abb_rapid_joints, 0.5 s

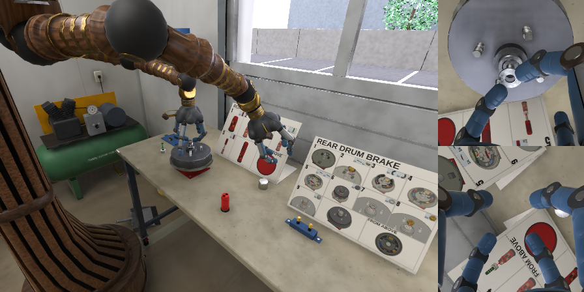R joints 83 97 -116 100 57 -49 -59, 663 -727 222, 42 -35 -84, 1 93 -38, 68, tips 0 -44 179, 44 0 178, 0 44 179, -43 0 178. L joints -14 76 -92 74 77 -84 28, 546 -319 159, 1 0 -100, -49 87 0, 21, tips 0 20 163, 116 0 177, 0 -20 163, -116 0 177. Torso joints 451. Base. Camera -39 -1125 653, 61 64 -47, 72 -69 0
T_ROB_R: MoveAbsJ [83.0,97.1,-115.8,100.1,56.7,-48.8,-58.6], vmax, fine, tool0;
T_ROB_R: g_MoveTo 68.0;
T_ROB_R: Set_thumb [0.0,-43.9,178.6];
T_ROB_R: Set_index [43.9,0.1,178.5];
T_ROB_R: Set_middle [0.0,43.7,179.0];
T_ROB_R: Set_ring [-43.2,0.3,178.5];
T_ROB_L: MoveAbsJ [-14.3,76.0,-92.4,73.5,76.5,-83.8,28.4], vmax, fine, tool0;
T_ROB_L: g_MoveTo 21.1;
T_ROB_L: Set_thumb [0.0,20.4,162.6];
T_ROB_L: Set_index [115.6,-0.1,177.2];
T_ROB_L: Set_middle [0.1,-20.2,162.5];
T_ROB_L: Set_ring [-115.5,0.0,177.0];
Set_torso [451.0];
Set_base [0.0,0.0,0.0];

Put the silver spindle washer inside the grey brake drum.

T_ROB_R: g_MoveTo 68.1;
T_ROB_R: Set_thumb [0.0,-43.3,178.6];
T_ROB_R: Set_index [44.0,0.1,178.4];
T_ROB_R: Set_middle [0.0,43.8,178.9];
T_ROB_R: Set_ring [-43.4,0.3,178.4];
T_ROB_L: MoveAbsJ [-14.5,75.1,-92.8,73.1,75.5,-83.1,28.4], vmax, fine, tool0;
T_ROB_L: g_MoveTo 5.9;
T_ROB_L: Set_thumb [0.0,17.3,160.5];
T_ROB_L: Set_index [116.2,-0.1,176.9];
T_ROB_L: Set_middle [0.1,-14.3,158.6];
T_ROB_L: Set_ring [-116.0,0.0,176.3];
